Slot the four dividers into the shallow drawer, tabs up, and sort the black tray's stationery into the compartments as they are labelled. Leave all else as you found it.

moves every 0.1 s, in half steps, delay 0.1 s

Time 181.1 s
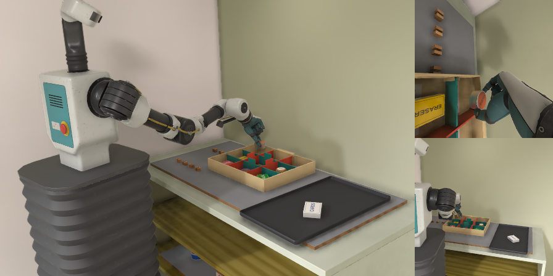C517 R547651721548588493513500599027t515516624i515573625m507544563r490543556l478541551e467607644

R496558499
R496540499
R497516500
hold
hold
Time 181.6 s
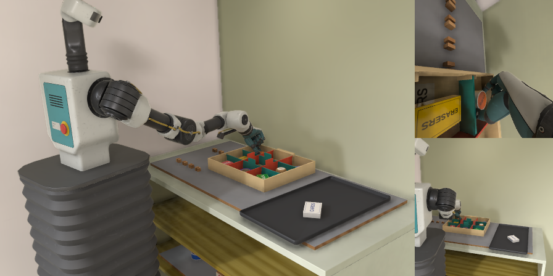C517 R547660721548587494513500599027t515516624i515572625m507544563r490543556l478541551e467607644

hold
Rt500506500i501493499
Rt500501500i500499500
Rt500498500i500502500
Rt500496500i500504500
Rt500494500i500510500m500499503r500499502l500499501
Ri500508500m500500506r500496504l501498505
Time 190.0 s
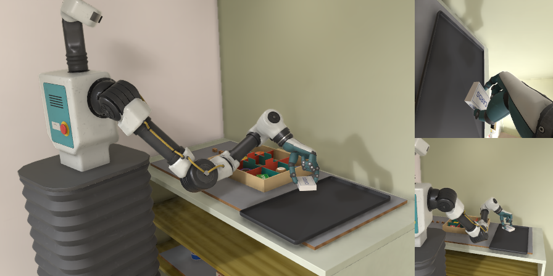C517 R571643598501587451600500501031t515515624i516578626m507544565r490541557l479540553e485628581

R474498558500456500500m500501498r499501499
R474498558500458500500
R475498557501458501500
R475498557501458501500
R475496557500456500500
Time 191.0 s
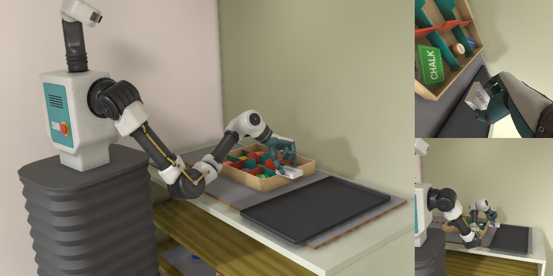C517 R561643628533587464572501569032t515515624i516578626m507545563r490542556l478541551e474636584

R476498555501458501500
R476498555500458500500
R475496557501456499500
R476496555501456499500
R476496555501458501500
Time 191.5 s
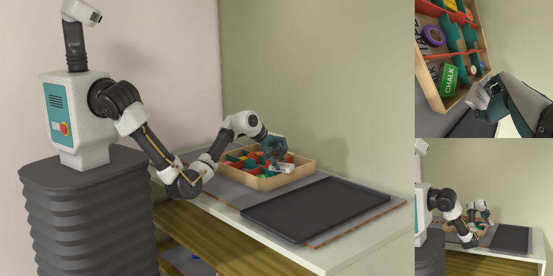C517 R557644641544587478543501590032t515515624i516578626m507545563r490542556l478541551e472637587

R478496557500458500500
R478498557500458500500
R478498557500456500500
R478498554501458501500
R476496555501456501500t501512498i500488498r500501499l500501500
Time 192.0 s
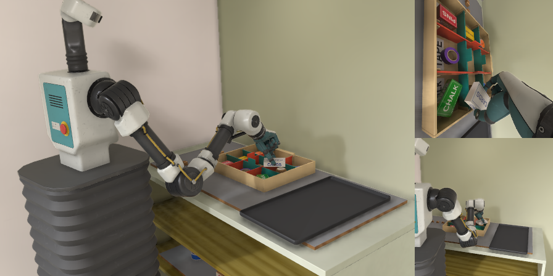C517 R552644656548587495509501600032t515515624i516578626m507545563r490542556l478541551e473636592

R478498554500458500500
R479496555500458500500
R479496555500458500500
R478496557501456501500
R478496554500456500500
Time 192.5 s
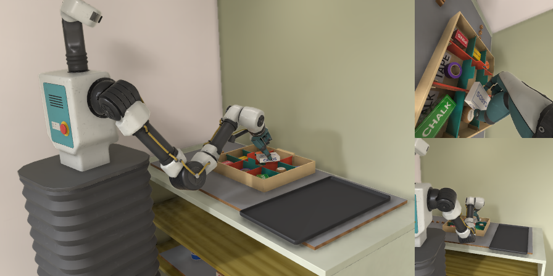C517 R548644669547587512474501597032t515515624i514578625m507545563r490543556l478542551e476633599

R478496554500458500500
R479496552500458500500
R481498551501460501500
R485496541500468500500
R487496530500478500500
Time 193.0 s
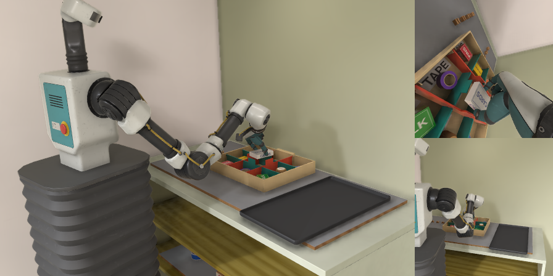C517 R543644682540588527444501583032t515515624i514578625m507545563r490543556l478542551e479627609

R490494516500488500500
R494496506
hold
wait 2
R497500500501498499500
R497506500501496499500
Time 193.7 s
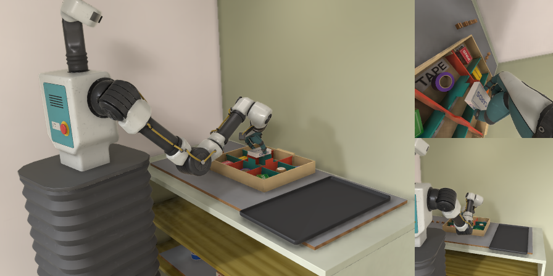C517 R542644684539588529440500580032t515515624i514578625m507545563r490543556l478542551e480626611

R497520500501496499500
R499534499
R497544500
R497546500
R497544500
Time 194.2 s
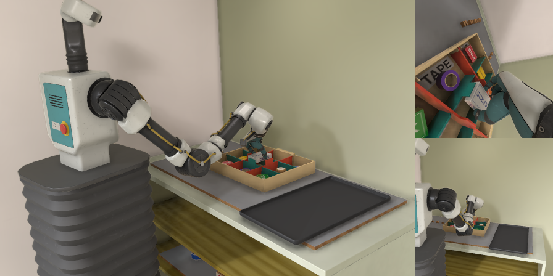C517 R543652685539587530438500579032t515515624i514578625m507545563r490543556l478542551e478627610

R496540499t499512499i502488499
R496534499
R496526499
R497514500
hold
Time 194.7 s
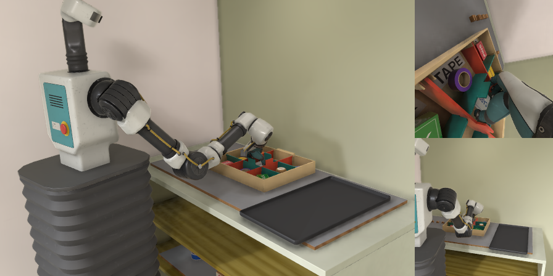C517 R543660684539587530438500579032t514515624i515578626m507545563r490543556l478542551e477629609

hold
Rt501509499i501491499
R497494500t500503500i500497500
Rt500499500i500501500
R497490500t500497500i500503500
R497474500t500496500i500504500
R497450500
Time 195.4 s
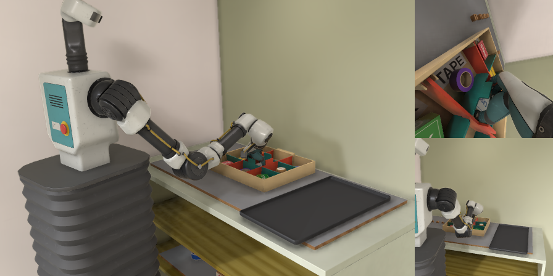C517 R542660685539587530438500579036t514511624i515581626m507545563r490543556l478542551e477629609

R497424500t500499500m500499503r500499502l500499501
R497406500
R491396497499508504500m500499505r500498503l500500503
R484396493494518509500t501501500m500500506r500497503l500500503
R474406489493526513500m500500506r500499506l501499503
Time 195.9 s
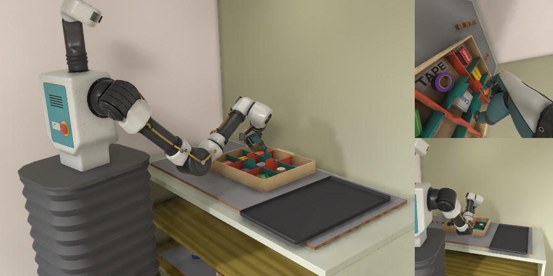C517 R541639684538588527442500582038t514510624i515583626m507543568r490540559l478541554e480625611

R472412489493530513500m500500505l501497504
R470422487493532513500m500500504
R472428489493530513500r500500502l501499503
R477442492494524511500r500500502
R483456494496518507500r500500502
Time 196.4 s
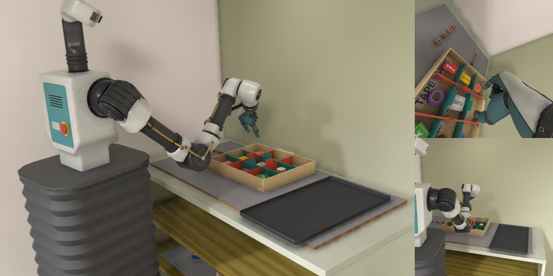C517 R535622681534593514463499593037t515511624i515583626m507543574r490540565l479539558e480623616

R490476496496510504500l500500501
R493486499499504501500
hold
R497498500
hold
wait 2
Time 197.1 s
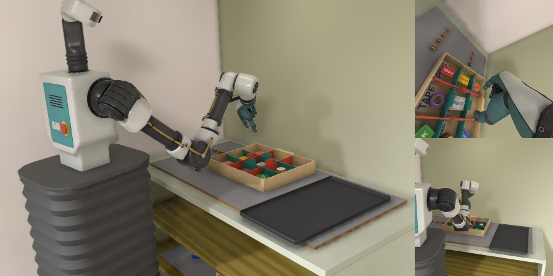C517 R534619680532594511468500595037t515511624i515583626m507543574r490540566l479539559e480622618

hold
R496498501
hold
hold
hold
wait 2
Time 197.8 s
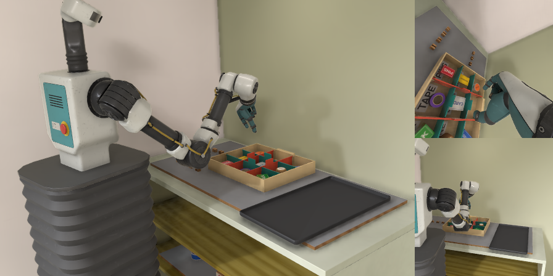C517 R534619680532594511468500595037t515511624i515583626m507543574r490540566l479539559e479622618

hold
hold
hold
hold
hold
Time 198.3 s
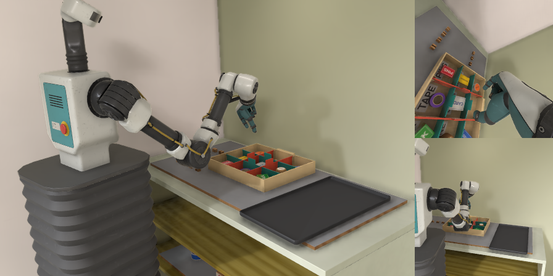C517 R534619680532594511468500595037t515511624i515583626m507543574r490540566l479539559e479622618

done
